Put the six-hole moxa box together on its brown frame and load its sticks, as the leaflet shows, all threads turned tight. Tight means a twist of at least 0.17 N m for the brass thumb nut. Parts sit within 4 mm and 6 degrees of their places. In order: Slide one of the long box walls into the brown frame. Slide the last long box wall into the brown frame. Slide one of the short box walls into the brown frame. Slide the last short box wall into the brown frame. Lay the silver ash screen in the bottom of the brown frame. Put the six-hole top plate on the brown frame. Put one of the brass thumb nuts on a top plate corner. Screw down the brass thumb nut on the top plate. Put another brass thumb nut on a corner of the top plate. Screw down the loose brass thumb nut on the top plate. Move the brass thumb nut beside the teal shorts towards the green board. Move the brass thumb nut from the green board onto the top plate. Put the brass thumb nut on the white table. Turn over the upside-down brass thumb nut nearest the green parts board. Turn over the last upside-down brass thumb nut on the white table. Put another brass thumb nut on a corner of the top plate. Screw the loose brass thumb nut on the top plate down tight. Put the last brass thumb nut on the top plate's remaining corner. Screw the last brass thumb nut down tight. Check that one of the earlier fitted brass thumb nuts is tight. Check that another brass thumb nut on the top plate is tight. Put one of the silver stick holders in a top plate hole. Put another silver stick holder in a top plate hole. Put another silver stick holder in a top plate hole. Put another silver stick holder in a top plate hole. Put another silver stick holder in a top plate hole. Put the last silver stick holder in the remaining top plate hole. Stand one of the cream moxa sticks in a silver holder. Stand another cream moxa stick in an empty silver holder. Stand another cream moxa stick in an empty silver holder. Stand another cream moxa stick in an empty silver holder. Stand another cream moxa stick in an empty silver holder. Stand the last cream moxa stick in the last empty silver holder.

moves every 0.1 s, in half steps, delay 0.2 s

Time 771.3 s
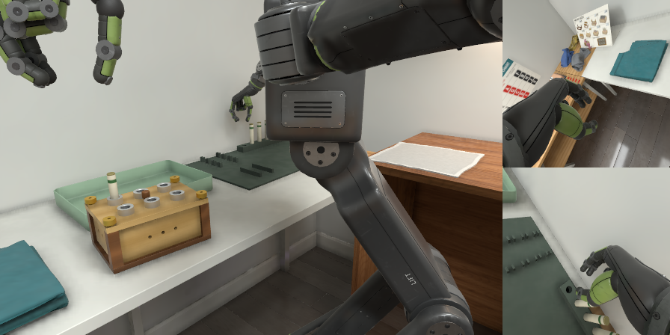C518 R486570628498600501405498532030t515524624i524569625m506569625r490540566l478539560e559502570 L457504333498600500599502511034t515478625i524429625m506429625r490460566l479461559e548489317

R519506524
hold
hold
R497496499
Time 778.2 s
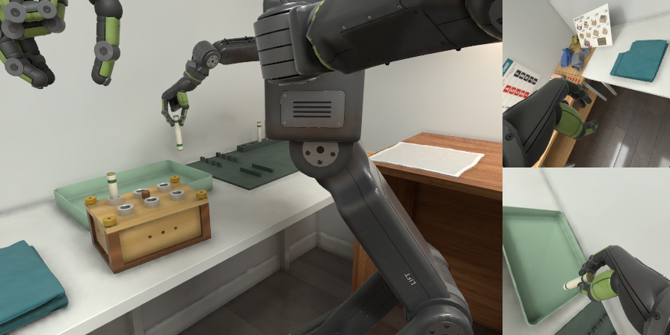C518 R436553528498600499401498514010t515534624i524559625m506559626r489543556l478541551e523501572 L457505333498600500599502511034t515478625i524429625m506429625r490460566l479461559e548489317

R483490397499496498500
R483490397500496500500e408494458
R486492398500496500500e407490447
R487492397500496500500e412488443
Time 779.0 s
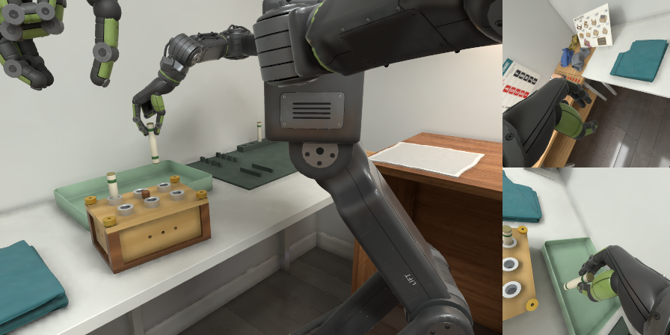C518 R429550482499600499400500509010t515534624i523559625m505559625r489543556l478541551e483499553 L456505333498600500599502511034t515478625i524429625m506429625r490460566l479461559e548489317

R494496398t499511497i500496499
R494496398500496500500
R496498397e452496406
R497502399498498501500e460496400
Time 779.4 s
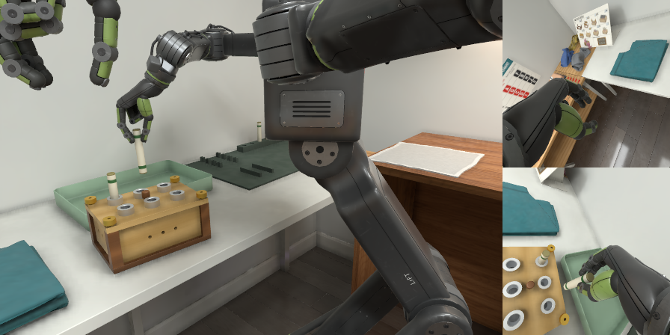C518 R428549459499600498400500506010t515534624i524559625m505559625r489543556l478541551e468499535 L456505333498600500599502511034t515478625i524429625m506429625r490460566l479461559e548489317

R498504401499496503500e469502404
R500510409e477510411
R501514430e485508429
R501516457498498501500
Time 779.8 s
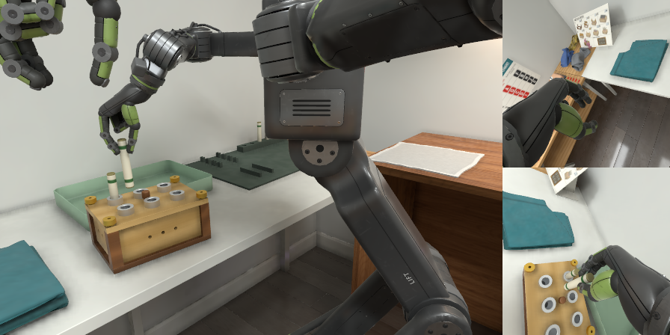C518 R427550436500600498400500504010t515534625i524558625m505559625r489543556l478541551e459499514 L456505333498600500599502511034t515478625i524429625m506429625r490460566l479461559e548488317

R500508482
hold
R502498504
hold
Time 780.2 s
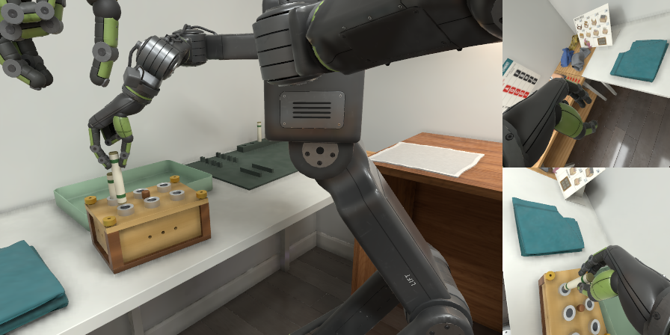C518 R427553425500600498400500502010t515534625i524558625m505558625r489543556l478541551e457501503 L456505333498600500599502511034t515478625i524429625m506429625r490460566l479461559e548489317

hold
hold
R504500505
hold
hold
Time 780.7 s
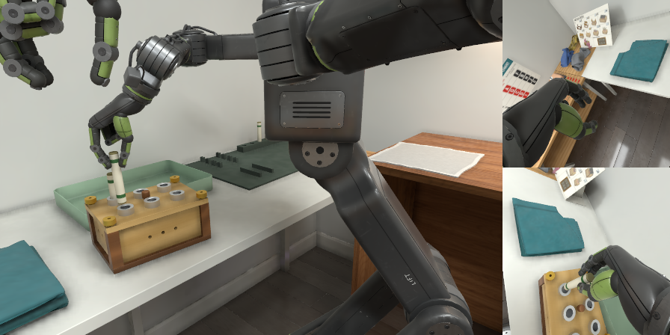C518 R427553425499600498400499502010t515534625i524558625m505558625r489543556l478541551e457501503 L456505333498600500599502511034t515478625i524429625m506429625r490460566l479461559e548489317

hold
hold
R506502504
R511506504499500503500
R508510503
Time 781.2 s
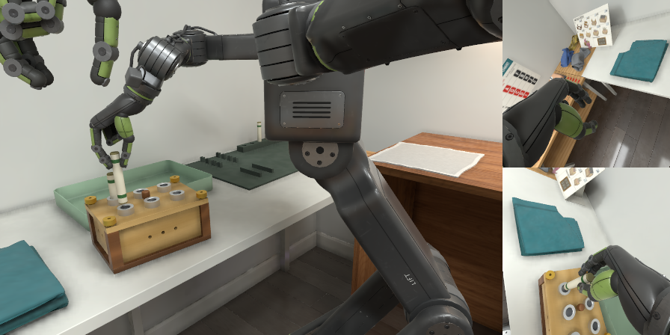C518 R427553425499600498400499502010t515534625i524558625m505558625r489543556l478541551e457501504 L456505333498600500599502511034t515478625i524429625m506429625r490460566l479461559e548489317

R504510503e501526502
R501512502e501532497
R499516503e501524497
R501510502e501518497
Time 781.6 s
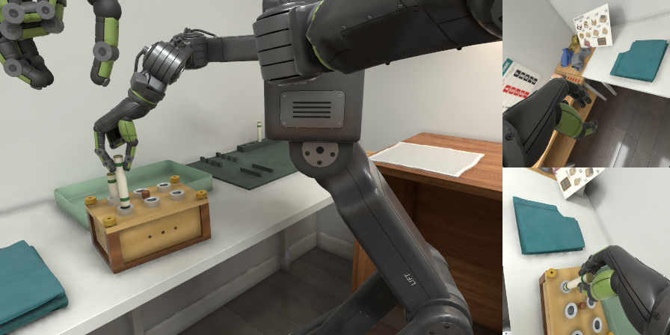C518 R429556426498600497400498502010t515534625i524558625m505558625r489543556l478541551e457506504 L456505333498600500599502511034t515478625i524429625m506429625r490460566l479461559e548488317

R501500502498500501500e500504496
Re500500500
hold
hold
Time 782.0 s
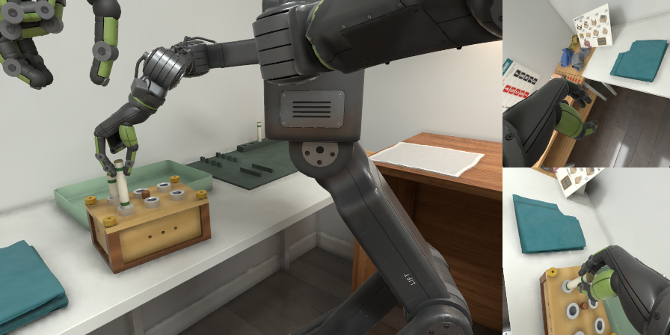C518 R428557426498600497400498503010t515534625i524558625m505558625r489543556l478541551e458507504 L456505333498600500599502511034t515478625i524429625m506429625r490460566l479461559e548489317

hold
R501516502
R503532501e503532492
R503540501e506550495
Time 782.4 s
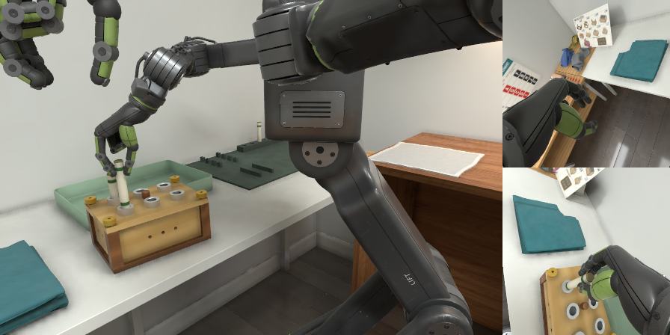C518 R428557426498600497400498502010t515534625i524558625m505558625r489543556l478541551e458508505 L456505333498600500599502511034t515478625i524429625m506429625r490460566l479461559e548489317

R501540502
R501532502
R501522502
R501510502
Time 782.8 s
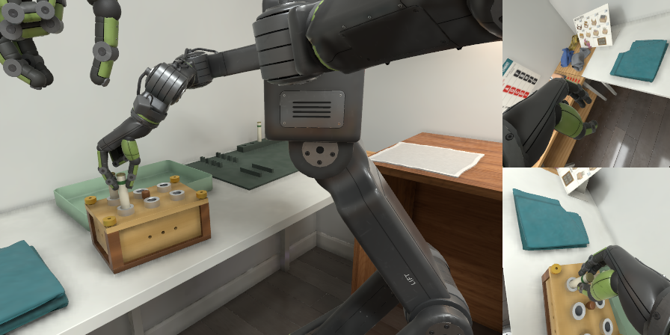C518 R428566426498600497400498503010t515534625i524558625m505558625r489543556l478541551e459516504 L456505333498600500599502511034t515478625i524429625m506429625r490460566l479461559e548489317

hold
hold
R502498504t500506499i499499500m500496498
R501496502t499500500i500499500m500499500
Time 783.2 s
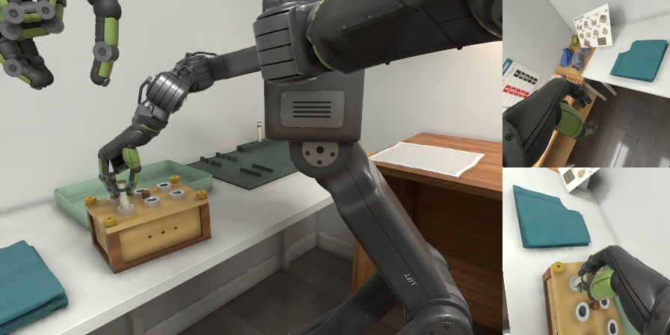C518 R428569426498600497400498503010t515534625i524558625m505558625r489543556l478541551e459518504 L456505333498600500599502511034t515478625i524429625m506429625r490460566l479461559e548489317

Rt500498500i500502500m500502500
Rt500496500i500504500m500504500
Rt500493500i500509500m500509500r500499502l500499501
Rt500494499r501497503l501498503
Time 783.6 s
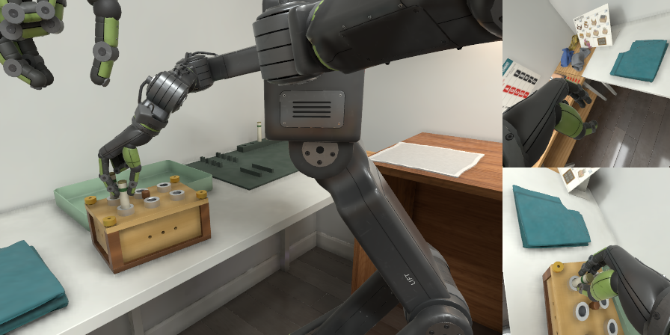C518 R428568426498600497400498503013t515532625i524559625m505559626r489543556l478541551e459517504 L456505333498600500599502511034t515478625i524429625m506429625r490460566l479461559e548489317

Rm501505500r500498506l501498505
Rt500499499r500499504l501499503
R501494502r500500503l500500502
R501470502r500500502l500500502
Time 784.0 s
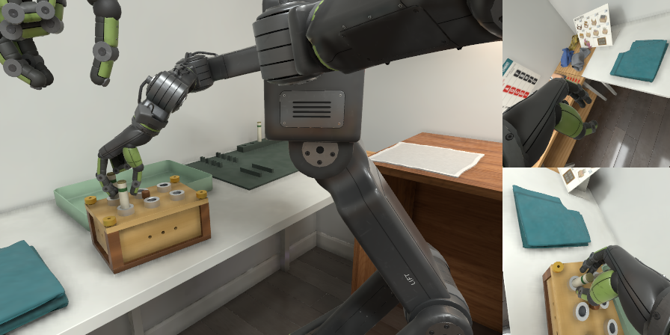C518 R428568426498600497400498503027t515525624i524567625m506568626r490540559l478539554e459517504 L456505333498600500599502511034t515478625i524429625m506429625r490460566l479461559e548489317

R502448508t500499500i499501500m500501500r500500502
R504450540500502500500r500500502
R505464578500506500500i500501500r500500502l501500502e510480566
R506478599500508500500r500500502e519482584
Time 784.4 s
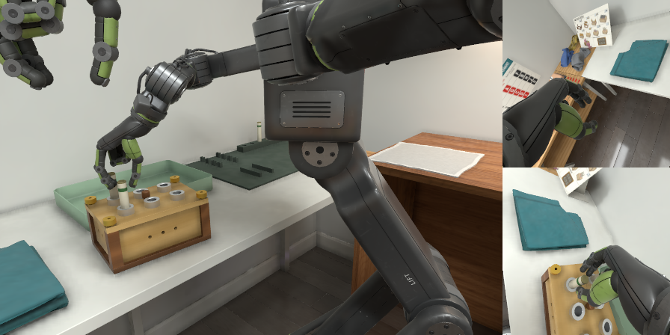C518 R428563426498600497400498502028t515525624i524568625m506568625r490540563l478539557e459515505 L456505333498600500599502511034t515478625i524429625m506429625r490460566l479461559e548489317

R508490607500508500500r500500502e529492591
R508496607500506500500l500500501e537494589
R510498607501506497500e545494592
R512498606501508497500e551494586
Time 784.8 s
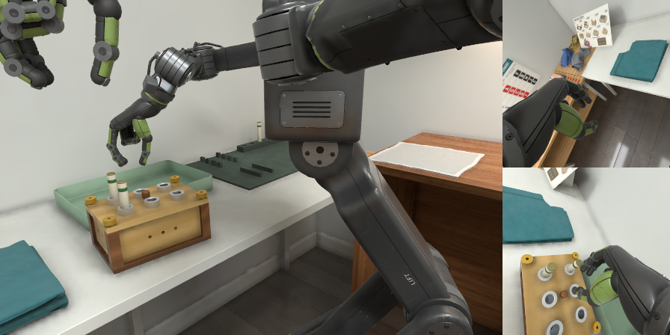C518 R429557446497600497400497508029t515525624i524569625m506569626r490540565l479539559e463511523 L456505333498600500599502511034t515478625i524429625m506429625r490460566l479461559e548489317

R513498607502508499500e559496585
R513500607500508500500e568492585
R514500607500508500500
R515500604500506500500
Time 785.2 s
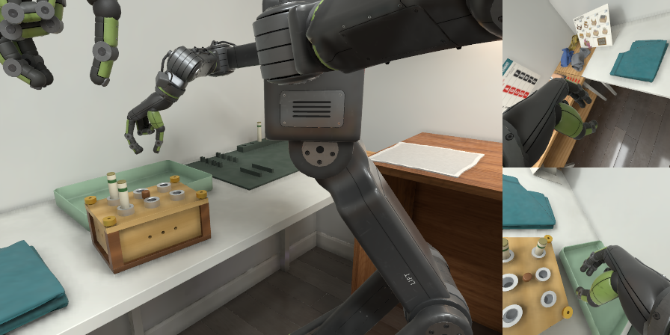C518 R431557469498600498401498513029t515525624i524569625m506569626r490540566l479539560e475510543 L456505333498600500599502511034t515478625i524429625m506429625r490460566l479461559e548489317

R516500606499508498500
R516502606501508497500
R519502607502508499500
R521502606500508500500e598482545
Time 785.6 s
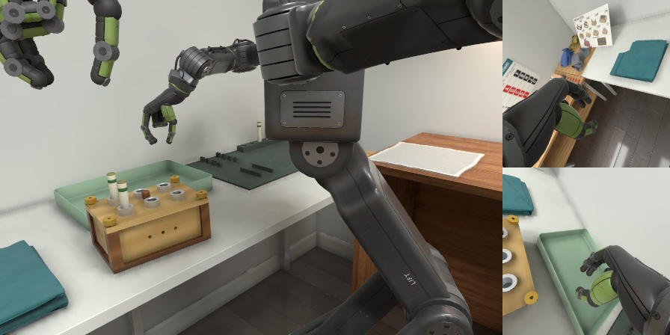C518 R434557492497600497402498519029t515525624i524569625m506569626r490540566l479539560e493509560 L456505333498600500599502511034t515478625i524429625m506429625r490460566l479461559e548489317

R521504606500508500500
R522504605500508500500
R524504604500508500500
R524504604500510500500
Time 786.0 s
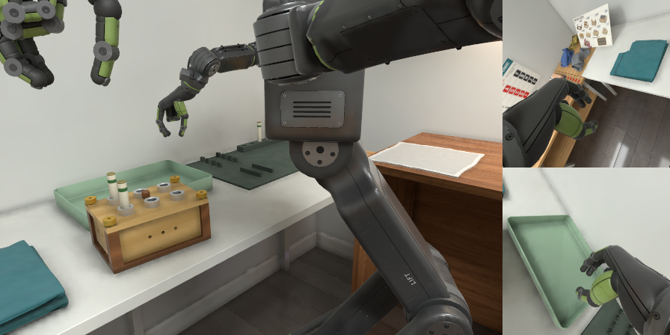C518 R438558516497600498403498525029t515525624i524569625m506569626r490540566l479539560e514506570 L457505333498600500599502511034t515478625i524429625m506429625r490460566l479461559e548489317

R526504603502510499500
R528504602502508499500
R529504604500508500500
R530506601500510500500
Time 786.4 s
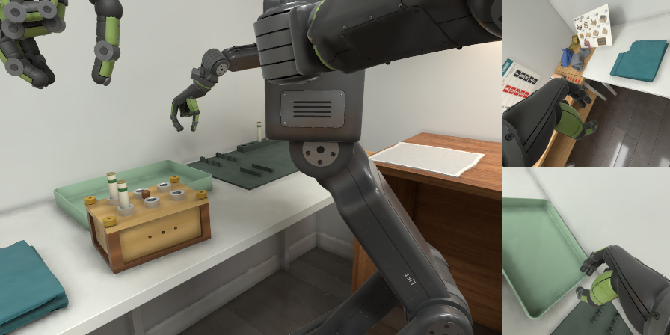C518 R444559539497600498405498531029t515525624i524569625m506569626r490540566l479539560e534504573 L457505333498600500599502511034t515478625i524429625m506429625r490460566l479461559e548489317

R531506600500510500500
R535506599500510500500
R538506600502510499500
R539506597502510499500
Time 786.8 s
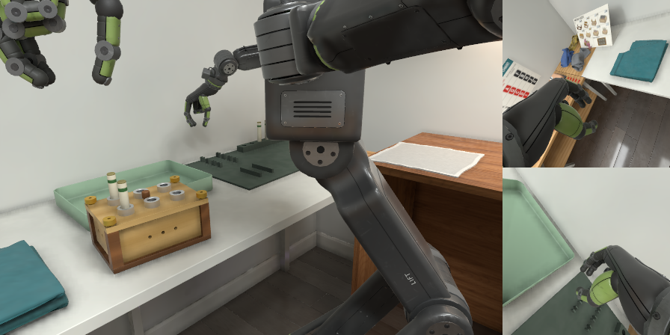C518 R450560561497600499407498538029t515525624i524569625m506569626r490540566l479539560e548502572 L457505333498600500599502511034t515478625i524429625m506429625r490460566l479461559e548489317

R539506597500510500500
R543508597500510500500
R545508596500510500500e524500495
R546508593500510500500e521504497
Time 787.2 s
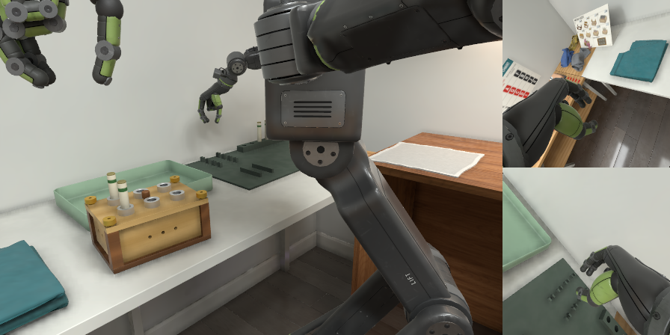C518 R459562583497600499410498544029t515525624i524569625m506569626r490540566l479539560e557500570 L457505333498600500599502511034t515478625i524429625m506429625r490460566l479461559e548489317

R548508592502510499500
R551510591502510499500
R555512589501510497500
R556508586502512499500
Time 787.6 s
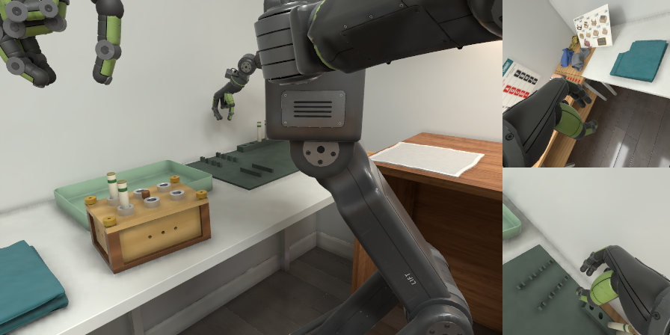C518 R469564605497600500414497551029t515525624i524569625m506569626r490540566l479539560e562500569 L457504333498600500599502511034t515478625i524429625m506429625r490460566l479461559e548489317

R559510585500512500500
R561512584500510500500
R562512581502510499500
R565514577502512499500
